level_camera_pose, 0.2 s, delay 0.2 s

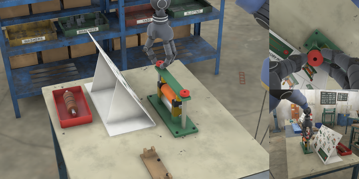R 77 844 1536, -1 100 -1, 83 0 -56, 24, tips 0 -24 176, 15 23 177, -15 22 177. Base. Camera 1034, -2 54 84, 100 3 0
R519711634499600499583500444024t500500500i500500500m500500500 B500500500

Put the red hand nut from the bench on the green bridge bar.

R520711635500600499521499402010t500516494i500487495m500489497
